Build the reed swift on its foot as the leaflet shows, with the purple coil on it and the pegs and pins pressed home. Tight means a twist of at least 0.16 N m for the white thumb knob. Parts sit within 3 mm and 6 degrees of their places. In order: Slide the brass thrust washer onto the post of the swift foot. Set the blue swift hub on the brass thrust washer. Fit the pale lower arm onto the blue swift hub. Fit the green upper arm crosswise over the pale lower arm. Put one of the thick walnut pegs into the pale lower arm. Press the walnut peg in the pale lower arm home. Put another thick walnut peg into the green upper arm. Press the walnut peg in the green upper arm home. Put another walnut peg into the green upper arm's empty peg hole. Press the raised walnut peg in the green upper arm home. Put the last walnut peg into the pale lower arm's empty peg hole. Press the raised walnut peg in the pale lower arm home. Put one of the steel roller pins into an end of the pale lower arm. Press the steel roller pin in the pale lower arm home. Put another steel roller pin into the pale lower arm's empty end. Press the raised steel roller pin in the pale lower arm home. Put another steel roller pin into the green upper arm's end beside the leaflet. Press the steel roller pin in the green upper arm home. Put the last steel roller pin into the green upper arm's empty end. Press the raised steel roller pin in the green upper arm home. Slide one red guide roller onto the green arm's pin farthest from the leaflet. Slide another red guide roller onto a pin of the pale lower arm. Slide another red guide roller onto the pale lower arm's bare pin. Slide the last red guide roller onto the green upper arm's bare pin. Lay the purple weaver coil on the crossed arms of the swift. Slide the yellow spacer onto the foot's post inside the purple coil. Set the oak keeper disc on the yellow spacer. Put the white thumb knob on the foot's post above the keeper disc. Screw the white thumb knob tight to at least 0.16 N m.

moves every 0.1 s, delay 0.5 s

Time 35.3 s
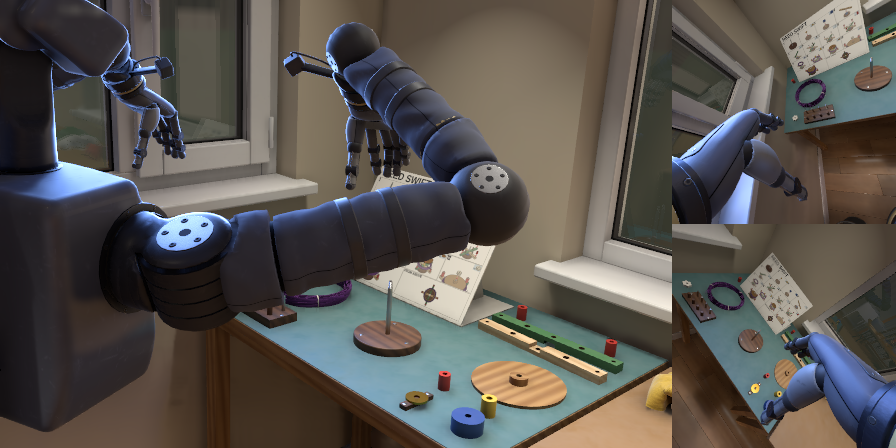C516 R516564534500600500544500590096t515488623i521606624m504606625r487607622l472604602e546553452 L425569581500600500456500410096t515512623i521394624m504394625r487393622l472396602e338550567

hold
R500498500 L500498500
R500493500e500493500 L500493500e500493500
R500486500e500486500 L500486500e500486500
R499481500e500481500 L500480499e500481500
R499476499e499479501 L500476499e501479500
R500477499e500480501 L500477500e501480500
R500479500e500480501 L500479500e500480500
R500480500e500480500 L500480500e500480500
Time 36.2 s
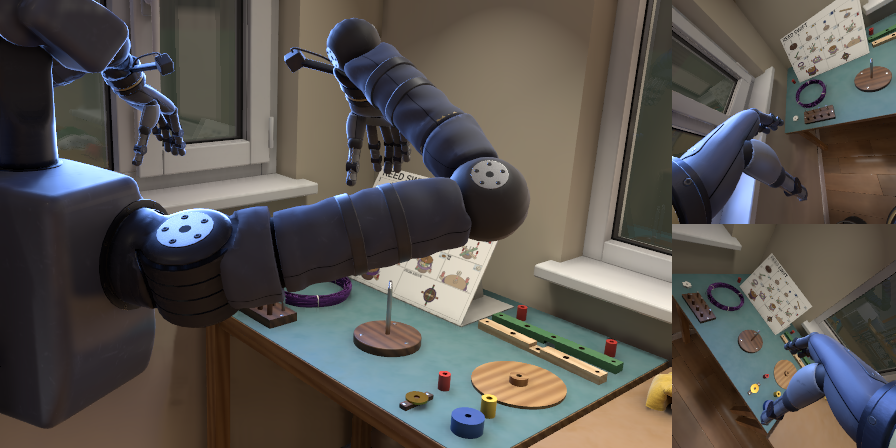C516 R516562534500600500544500590096t515488623i521606624m504606625r487607622l472604602e546551453 L425568581500600500456500410096t515512623i521394624m504394625r487393622l472396602e339549567

R500481500e500481500 L499482500e499481500
R500481500e500481499 L499482500e499481500
R500481500e500480500 L500481500e500481500
R500481500e500480500 L500480500e500480500
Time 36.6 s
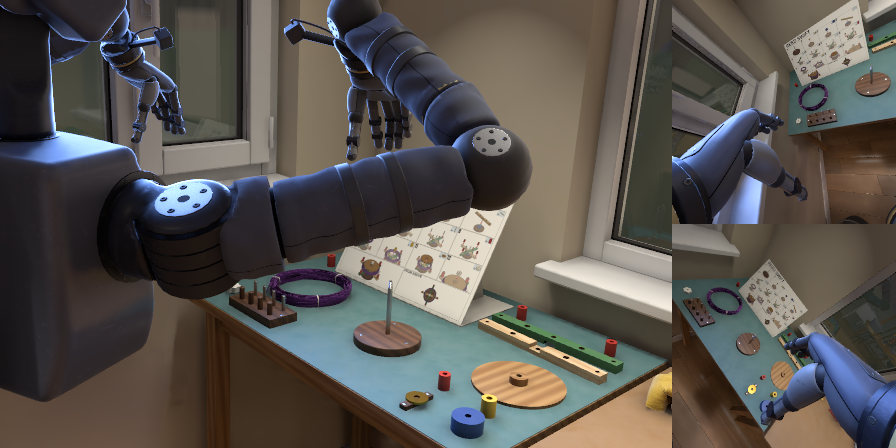C516 R516552534500600500544500590096t515488623i521606624m504606625r487607622l472604602e546543453 L425557581500600500456500410096t515512623i521394624m504394625r487393622l472396602e339540567

R500480500e500480500 L500480500e500480500
R500480500e500480500 L500480500e500480500
R500480500e500480500 L500481500e500480500
R500481500e500481499 L500481500e500480500
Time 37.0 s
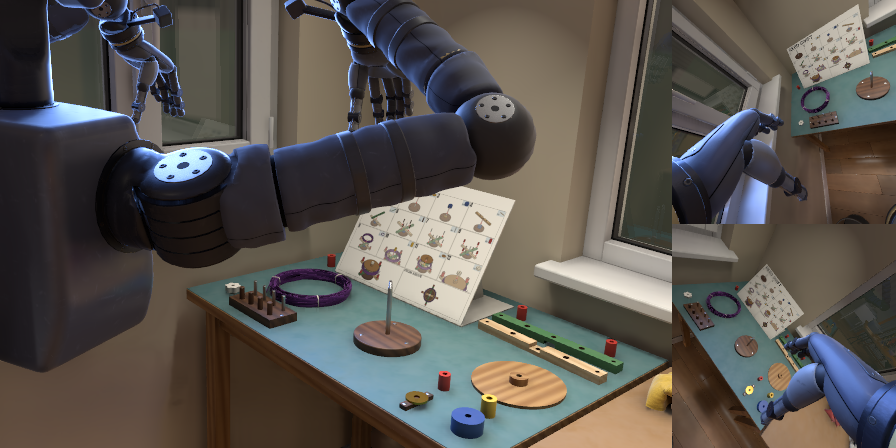C516 R516543534500600500544500590096t515488623i521606624m504606625r487607622l472604602e546534453 L424548581500600500456500410096t515512623i521394624m504394625r487393622l472396602e339532566

R500484499e501483499 L500484500e499482500
R500489499e501486498 L500489500e499486501
hold
hold
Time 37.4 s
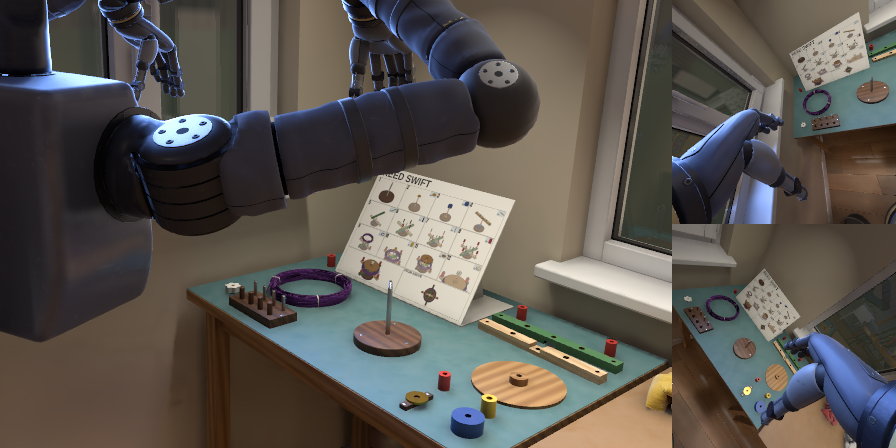C516 R516534534500600500544500590096t515488623i521606624m504606625r487607622l472604602e546525453 L425539581500600500456500410096t515512623i521394624m504394625r487393622l472396602e339523566

R500500501
hold
hold
hold
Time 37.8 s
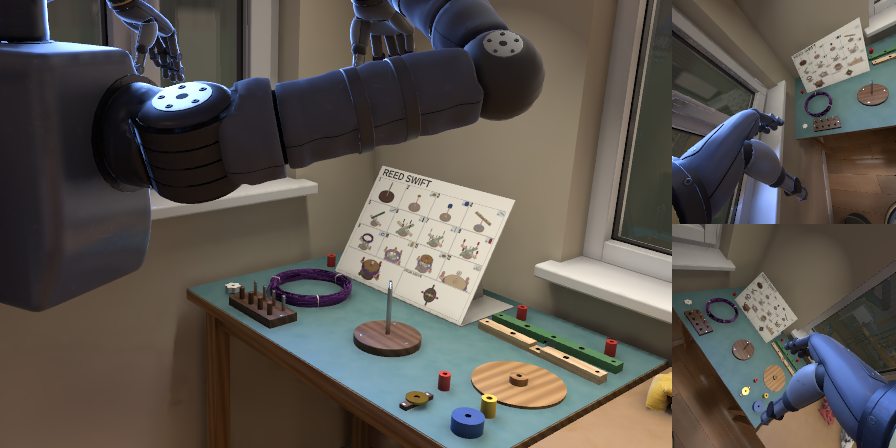C516 R516528534500600500544500590096t515488623i521606624m504606625r487607622l472604602e546517452 L425533581500600500456500410096t515512623i521394624m504394625r487393622l472396602e339515567

L500500499
L502502499500501500500
L504505499500503501500e503507503
L506507498501505501500e505510504
L507510497501506501500e507513505
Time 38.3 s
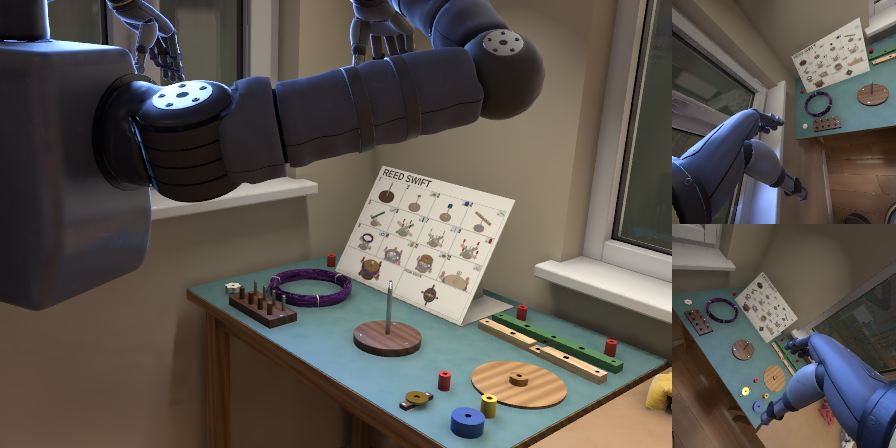C516 R516528534500600500544500590096t515488623i521606624m504606625r487607622l472604602e546517452 L425534581500600500456500410096t515512623i521394624m504394625r487393622l472396602e339515567

L509512497500507501500e507513505
L510514496500507501500e508517506
L511516495501508500500e510522506
L513518494501510500500e510526506
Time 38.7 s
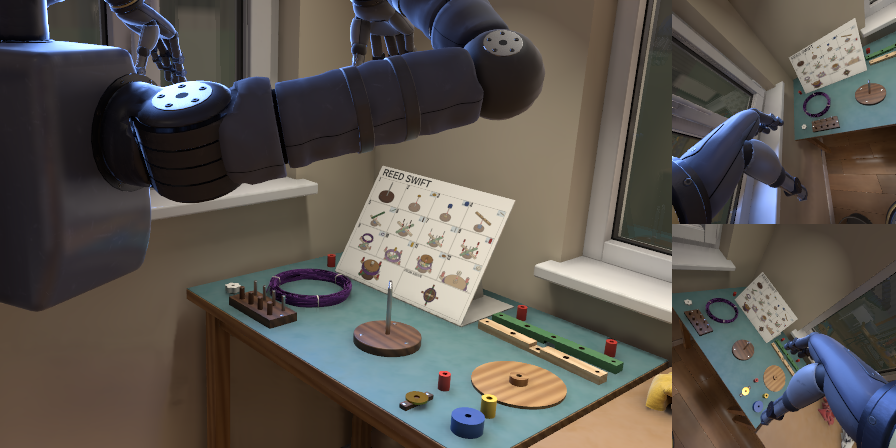C516 R516528534500600500544500590096t515488623i521606624m504606625r487607622l472604602e546517453 L425535580499600500454500411096t515512623i521394624m504394625r487393622l472396602e339516567

L513519494501511500500e512528505
L513520493501511499500e512532505
L512521492500510498500e512535502
L512522492500510498500e511537500
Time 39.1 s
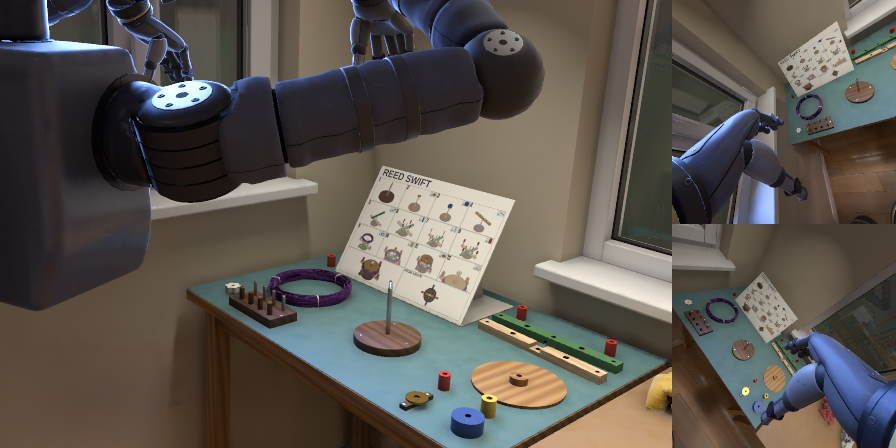C516 R516528534500600500544500590096t515488623i521606624m504606625r487607622l472604602e546517453 L430541579498600501444500417096t515512623i521394624m504394625r487393622l472396602e343522570

L511523492500510497500e509541498
L510524492500510496500e510544494
L508523493500509496500e508546491
L505523494500507495500e506546487
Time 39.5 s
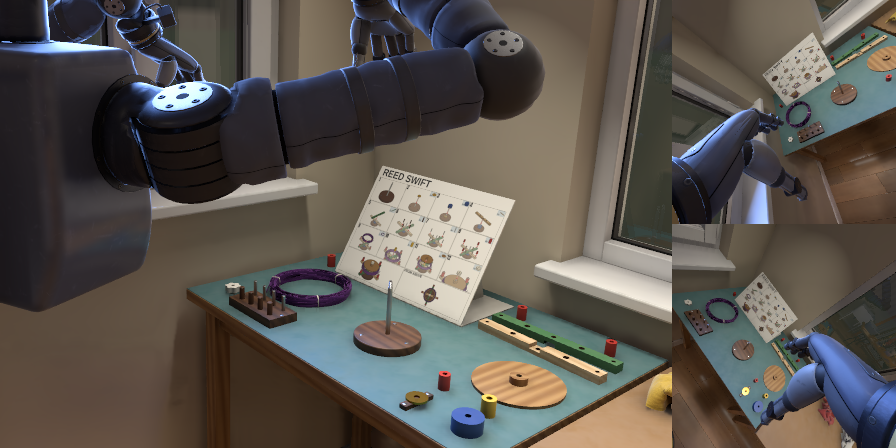C516 R516528534500600500544500590096t515488623i521606624m504606625r487607622l472604602e546517453 L435548577499600503433501426096t515512623i521394624m504394625r487393622l472396602e347535572

L502525495500505495500e504549483
L500525497500504495500e503547480
L497525498500503496500e501546476
L494526500500501496500e499544472
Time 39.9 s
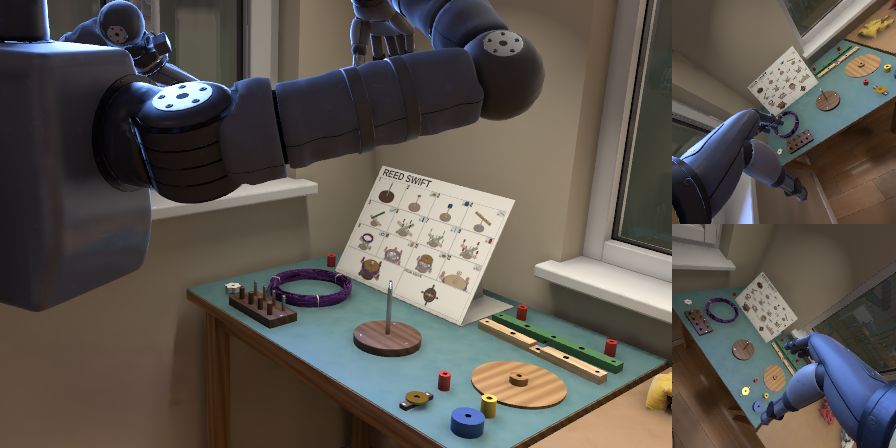C516 R516528534500600500544500590096t515488623i521606624m504606625r487607622l472604602e546517453 L441560573504600503421505439096t515512623i521394624m504394625r487393622l472396602e352553571

L491527501500499496500e497542468
L487528502499498497500e496540466
L483529502499496499500e495537464
L480530502500495500500e493533462
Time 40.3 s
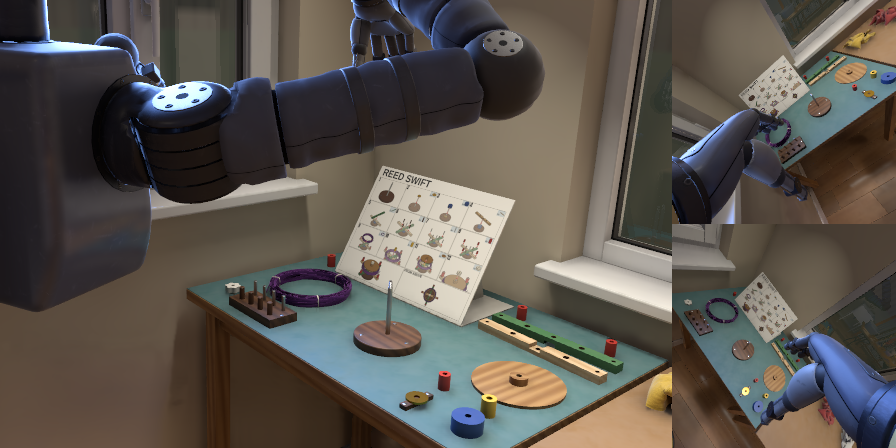C516 R516528534500600500544500590096t515488623i521606624m504606625r487607622l472604602e546517453 L442571571512599502417511445096t515512623i521394624m504394625r487393622l472396602e354574564

L478530502500495501500e492529460
L475531502499494502500e492525460
L473530501499493503500e491522461
L472529500499493504500e491518463
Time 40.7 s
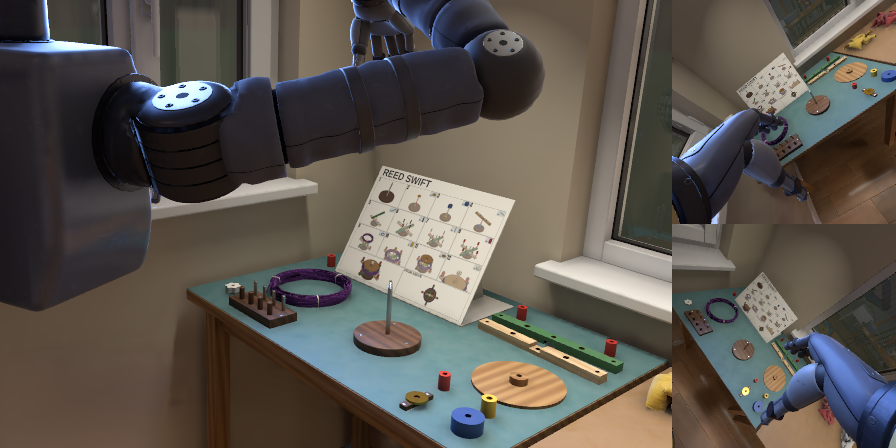C516 R516528534500600500544500590096t515488623i521606624m504606625r487607622l472604602e546517453 L437583572517598501419515443096t515512623i521394624m504394625r487393622l472396602e353593550

L471528499499494505500e491514464
L472526497500494505500e491511466
L473523496500494505500e492509469
L475520496499495505500e493506473
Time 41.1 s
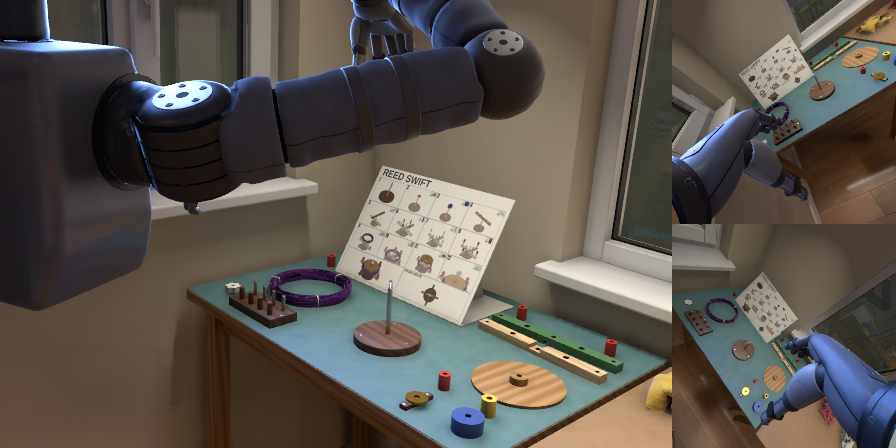C516 R516528534500600500544500590096t515488623i521606624m504606625r487607622l472604602e546517453 L427596572516599502424513436096t515512623i521394624m504394625r487393622l472396602e350606532

L477518496499496505500e494504477
L480515496499497505500e495503480
L484512496499497504500e496502485
L488508497499498503500e497501489
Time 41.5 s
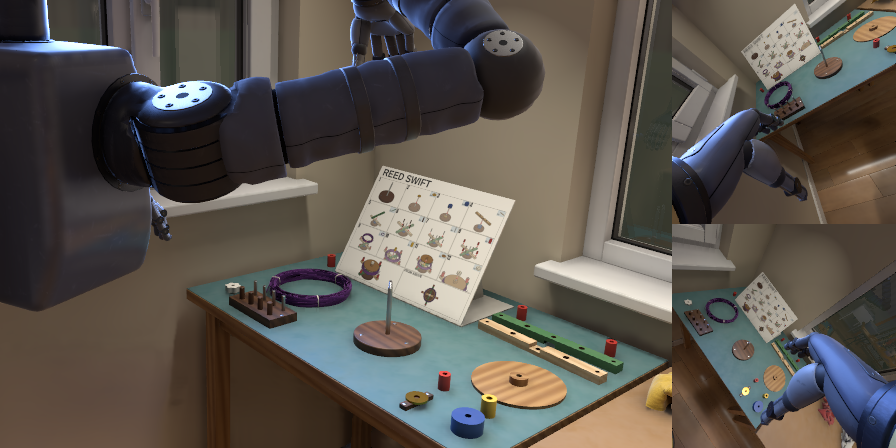C516 R516528534500600500544500590096t515488623i521606624m504606625r487607622l472604602e546517453 L416607572510599502430508430096t515512623i521394624m504394625r487393622l472396602e346613516

L493505498500499502500
L497502499
hold
hold
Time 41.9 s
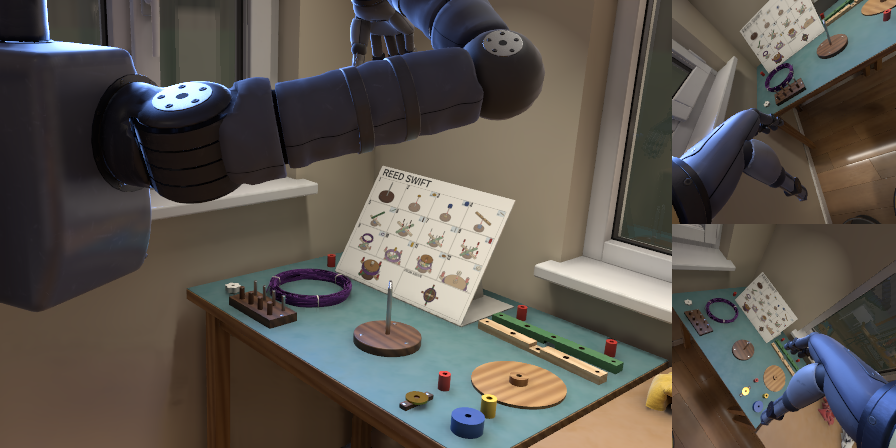C516 R516528534500600500544500590096t515488623i521606624m504606625r487607622l472604602e546517453 L405615569503600501434503425096t515512623i521394624m504394625r487393622l472396602e344615505

hold
hold
R498501500500500501500
R496503501501499503500
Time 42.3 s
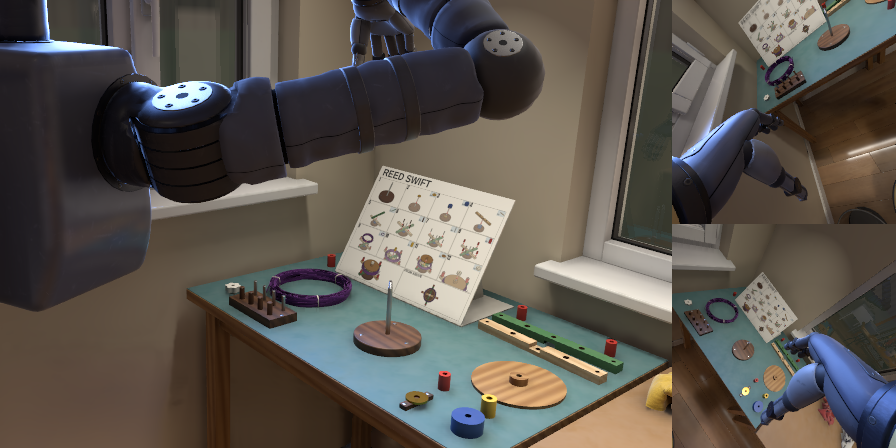C516 R516528534500600500544500590096t515488623i521606624m504606625r487607622l472604602e546517453 L401618568500600500435500424096t515512623i521394624m504394625r487393622l472396602e343615501

R493505503501498505500
R491506504501498506500
R488508505502498508500
R486509505502498510500e503512499
R484510504503497512500e502514501
R481510504503497514500e503516499
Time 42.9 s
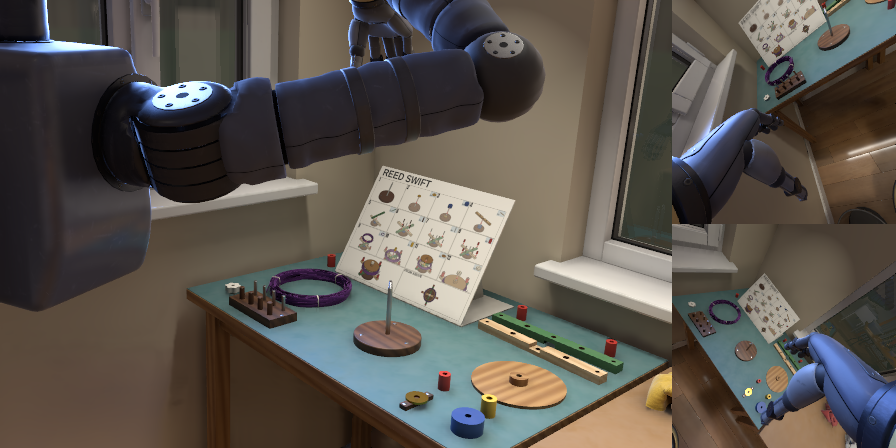C516 R515529534497600501543501590096t515488623i521606624m504606625r487607622l472604602e546518452 L401618568500600500435500424096t515512623i521394624m504394625r487393622l472396602e343615501

R479510504503497517500e502517500
R477509504503498519500e502517498
R476508503503498520500e502518496
R475506502503498522500e502521495
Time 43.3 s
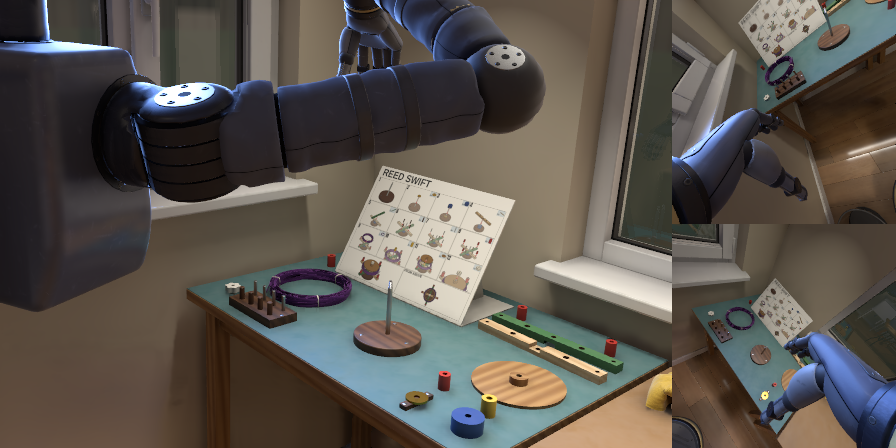C516 R509533537483599503540504592096t515488623i521606624m504606625r487607622l472604602e547521453 L401618568500600500435500424096t515512623i521394624m504394625r487393622l472396602e343615502

R475504501502499524500e502522495
R476501500502500525500e500521494
R477498499502501527500e500522491
R478495498501502529500e499522491
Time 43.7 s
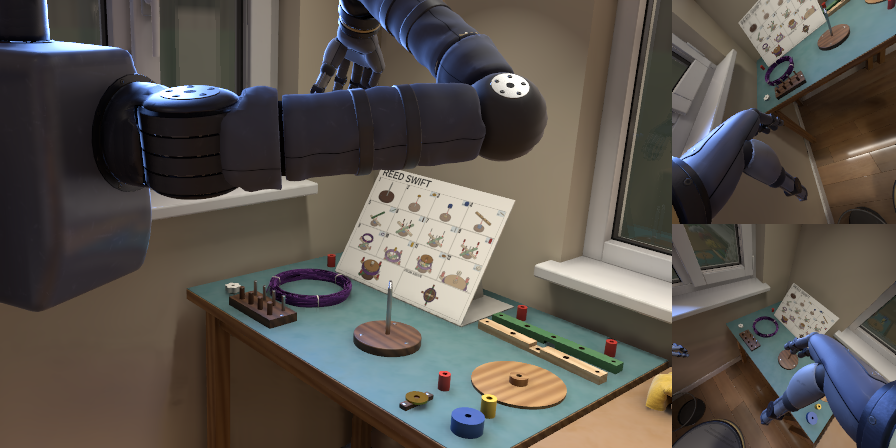C516 R498537538458591505534510593096t515488623i521606624m504606625r487607622l472604602e548528452 L401618568500600500435500424096t515512623i521394624m504394625r487393622l472396602e343615501

R482492497500503530500e498522490
R486489497499504531500e498522487
R490486497498504532500e498521484
R495485496498505532500e496520484
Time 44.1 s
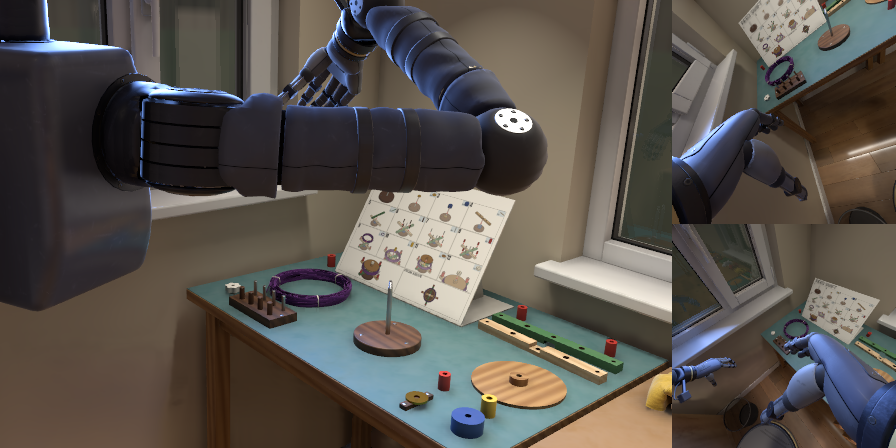C516 R487537538432573506528518594096t515488623i521606624m504606625r487607622l472604602e548537450 L401618568500600500435500424096t515512623i521394624m504394625r487393622l472396602e343615501

R501484497497506533500e496519481
R506484497496507534500e495518481
R511484498495508534500e494517481
R514481500495507537500
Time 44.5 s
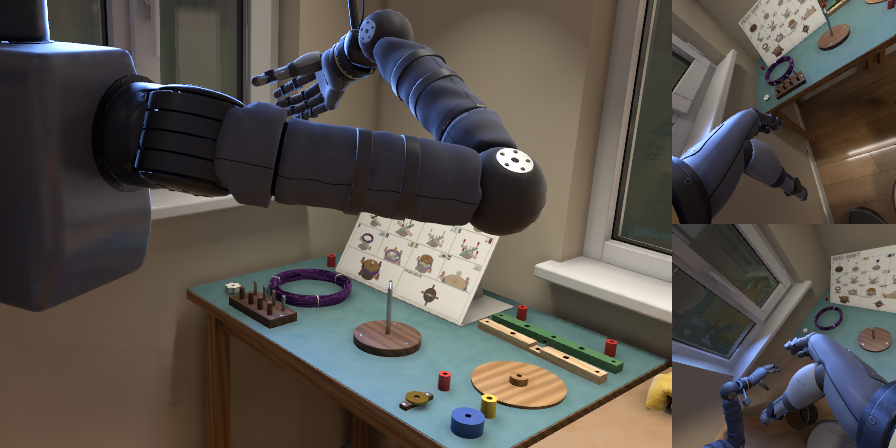C516 R477531537405530510520532592096t515488623i521606624m504606625r487607622l472604602e548547445 L401618568500600500435500424096t515512623i521394624m504394625r487393622l472396602e343615502

R512470506496504546500
R513462511496501557500
R522466515495499562500
R533479516493497563500
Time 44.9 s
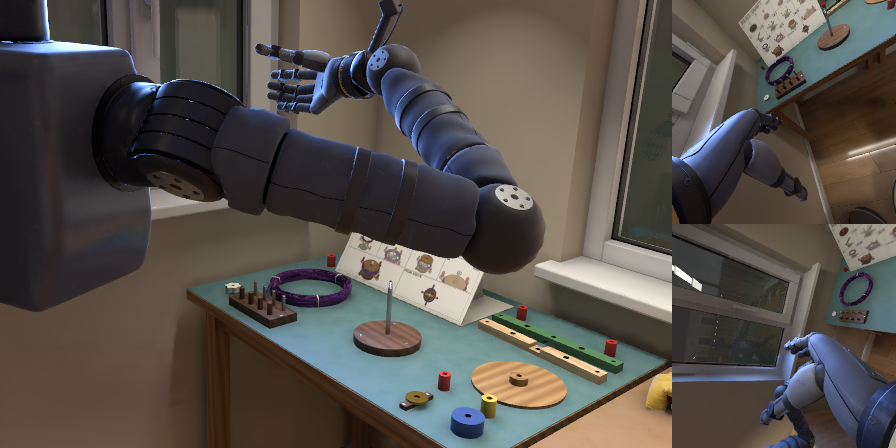C516 R478523536403487518511544589096t515488623i521606624m504606625r487607622l472604602e546555437 L401618568500600500435500424096t515512623i521394624m504394625r487393622l472396602e343615501

R540494516491496563500
R543510516489496563500
R542526516488496562500
R536540516488495560500e472535514
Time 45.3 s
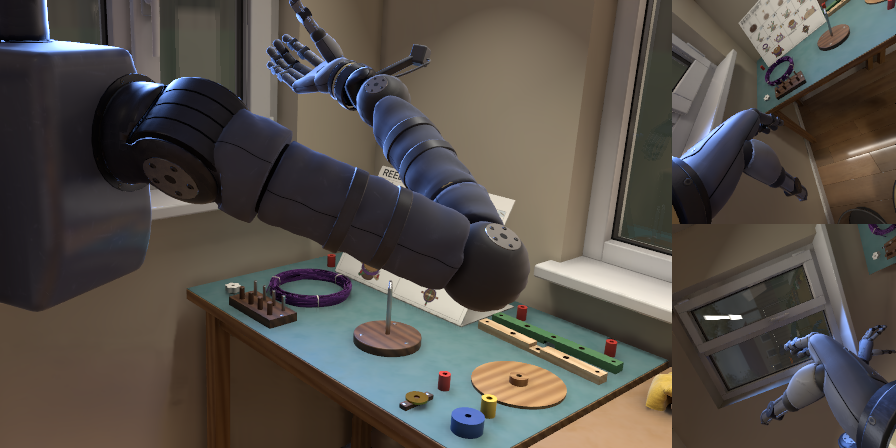C516 R485508539435430528482550584096t515488623i521606624m504606625r487607622l472604602e543565436 L401618568500600500435500424096t515512623i521394624m504394625r487393622l472396602e343615501

R529551516488495558500e471532512
R520560514487496556500e469530511
R509565510487497554500e467528510
R499568506486498552500e467526508
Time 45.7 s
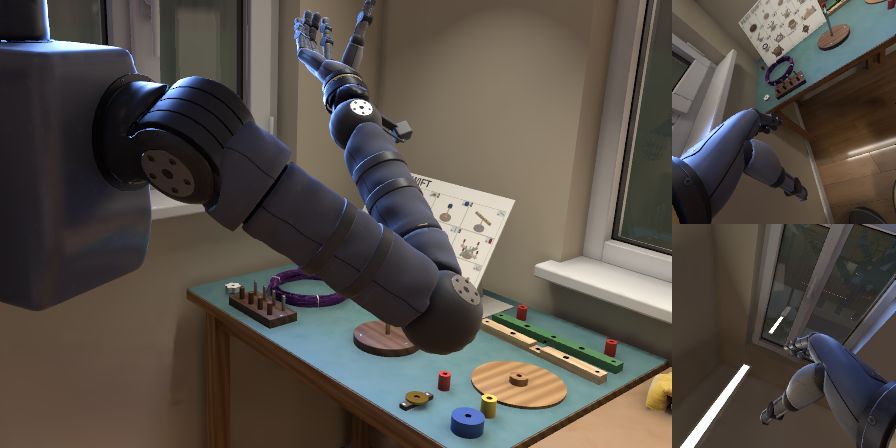C516 R508506548527414544436519575096t515488623i521606624m504606625r487607622l472604602e534583445 L401618568500600500435500424096t515512623i521394624m504394625r487393622l472396602e343615501

R497573499484500548500
R498577489482503544500
R496576482482505541500
R491571477482506538500
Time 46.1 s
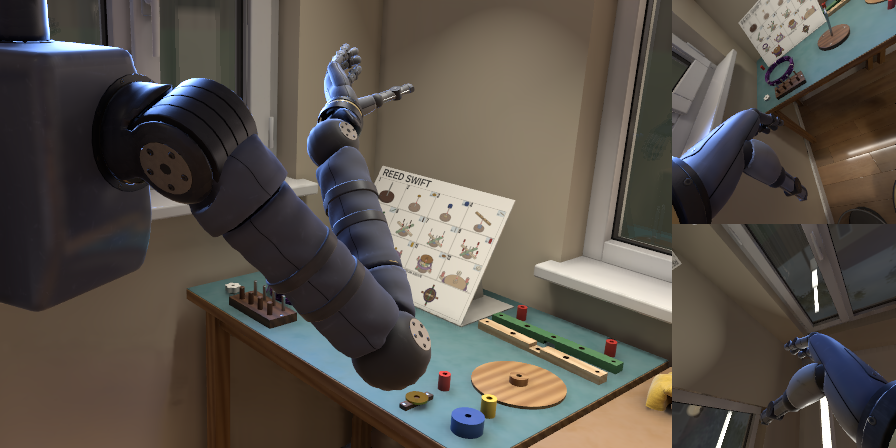C516 R521532556575474561434474571096t515488623i521606624m504606625r487607622l472604602e521597450 L401618568500600500435500424096t515512623i521394624m504394625r487393622l472396602e343615501

R486564474482507534500
R483556473483507531500e481509487
R481549472484507528500e483507487
R480542472485507524500e484506488
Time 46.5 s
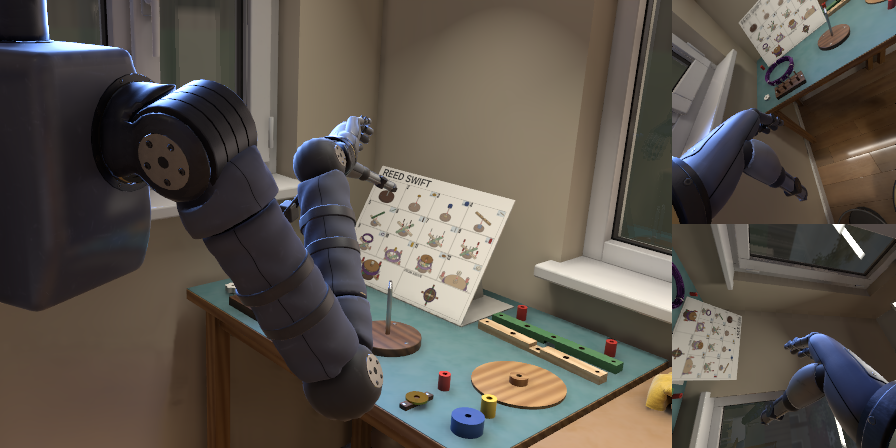C516 R520568553570545556462456582096t515488623i521606624m504606625r487607622l472604602e508607449 L401618568500600500435500424096t515512623i521394624m504394625r487393622l472396602e343615501

R480534474487506521500
R481528476488505518500
R484522479489505515500
R486517482491504513500
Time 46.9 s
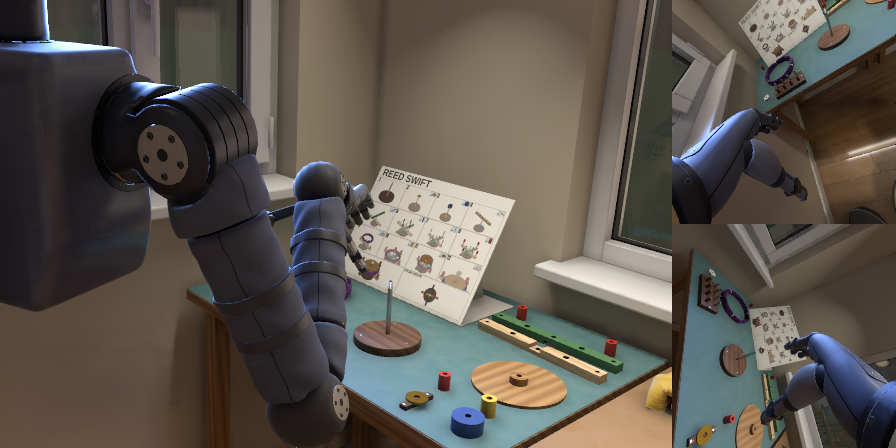C516 R512597540540586532491468594096t515488623i521606624m504606625r487607622l472604602e498613442 L401618568500600500435500424096t515512623i521394624m504394625r487393622l472396602e343615501

R489513485493503510500
R492509489495502507500
R495505493497501504500
R498502498
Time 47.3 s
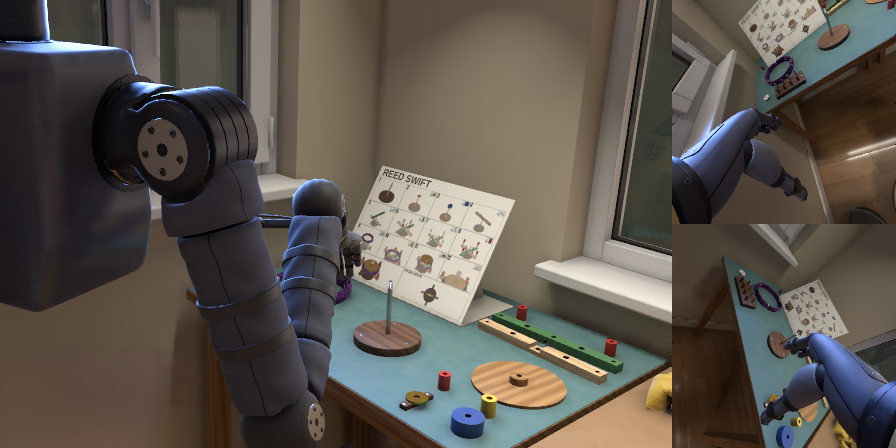C516 R503612528514598511506488599096t515488623i521606624m504606625r487607622l472604602e491615436 L401618568500600500435500424096t515512623i521394624m504394625r487393622l472396602e343615502

R499501500499500500500
R500500500
hold
hold
